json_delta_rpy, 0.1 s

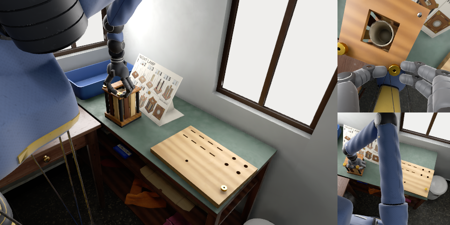R 608 127 963, 0 0 -100, 21 -98 -1, 26, tips 0 -26 159, 15 23 160, -15 23 160. Camera -178 -670 1611, 70 44 -56, 56 -83 5

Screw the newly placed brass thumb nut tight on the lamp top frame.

{"arm": {"position": {"x": -0.4, "y": 0.2, "z": -0.1}, "rotation": {"roll": 0.0, "pitch": -0.2, "yaw": 11.3}}}
